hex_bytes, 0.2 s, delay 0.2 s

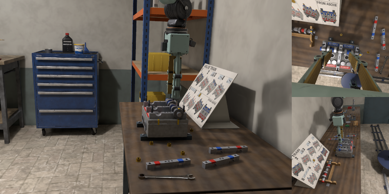R 127 235 1125, 0 100 0, 13 0 -99, 76. Base. Camera 427, 1 23 97, 100 -3 0

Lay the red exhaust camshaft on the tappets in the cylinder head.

80080080080080080090D800800800
